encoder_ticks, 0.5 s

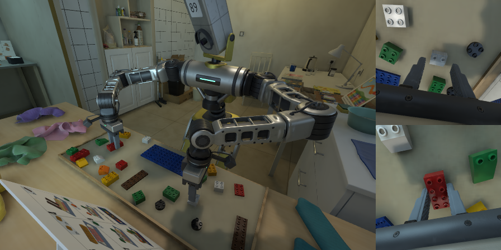R joints 64 61 -71 106 -103 89 -127, 421 -285 27, 0 1 -100, -16 -99 -1, 30. L joints 90 37 -98 94 -90 83 -25, 470 156 60, 0 0 -100, 99 14 0, 46. Torso joints 314. Base. Camera 802 303 493, -76 -43 -49, -51 86 5
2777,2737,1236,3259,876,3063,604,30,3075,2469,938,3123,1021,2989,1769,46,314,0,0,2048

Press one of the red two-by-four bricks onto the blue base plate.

2807,2706,1259,3314,896,3123,818,1,3075,2469,938,3123,1021,2989,1769,46,314,0,0,2048
